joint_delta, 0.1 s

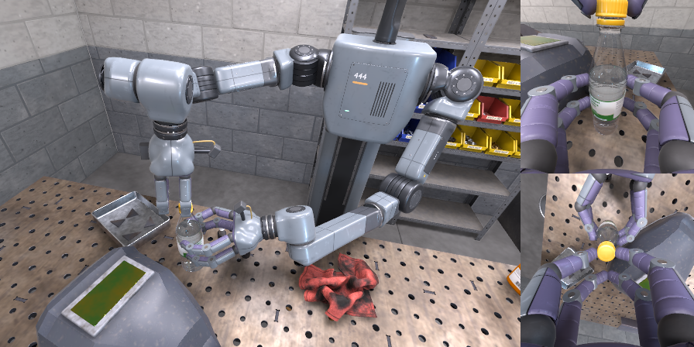R joints 70 58 -50 82 -109 109 163, 655 -386 220, 4 -7 -100, 85 53 0, 25, tips 22 -23 176, 22 21 175, -22 7 175, -22 -6 175. L joints 26 -8 -38 69 -110 36 -153, 641 -362 103, 33 -92 -23, -94 -34 0, 52, tips 22 36 175, 22 -35 175, -22 -36 175, -22 35 175. Torso joints 692. Camera 1034 -91 645, -78 -21 -59, -31 95 6

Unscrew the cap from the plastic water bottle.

R497504502505501494496484t500523490i500467485m500470482r500531481 L500500500500500500500484t500490497i500516496m500517496r500483496
